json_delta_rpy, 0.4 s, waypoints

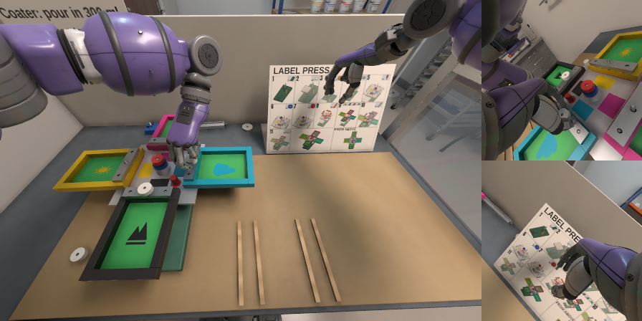R 618 -304 229, 0 0 -100, 97 25 0, 39, tips 15 20 124, 24 73 125, 6 74 125, -10 40 66. L 459 114 153, 0 0 -100, 93 -38 0, 26, tips 28 -30 123, 24 -73 125, 3 -68 125, -10 -41 58. Base. Head -2 50. Camera 177 -3 464, 65 -3 -76, -4 -100 0

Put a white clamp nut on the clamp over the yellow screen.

{"right": {"position": {"x": 0.1, "y": 0.0, "z": -0.1}, "thumb": {"thumb_x": 0.1, "thumb_y": -0.6, "thumb_z": 0.0}, "index": {"index_x": 0.0, "index_y": 0.1, "index_z": 0.0}, "middle": {"middle_x": 0.0, "middle_y": 0.1, "middle_z": 0.0}, "ring": {"ring_x": 0.0, "ring_y": 0.0, "ring_z": 0.1}}, "left": {"position": {"x": -0.7, "y": 0.1, "z": 1.8}, "rotation": {"roll": 0.0, "pitch": 0.0, "yaw": 0.1}, "grip": 0.38, "thumb": {"thumb_x": -11.6, "thumb_y": 8.7, "thumb_z": 1.6}, "index": {"index_x": 0.0, "index_y": 0.9, "index_z": 0.0}, "middle": {"middle_x": 2.6, "middle_y": -4.6, "middle_z": 0.0}, "ring": {"ring_x": 0.0, "ring_y": 0.7, "ring_z": 7.5}}, "base": {"forward": -0.1, "left": -0.3, "turn_left": 0.0}, "head": {"pan": -0.1, "tilt": 0.0}}
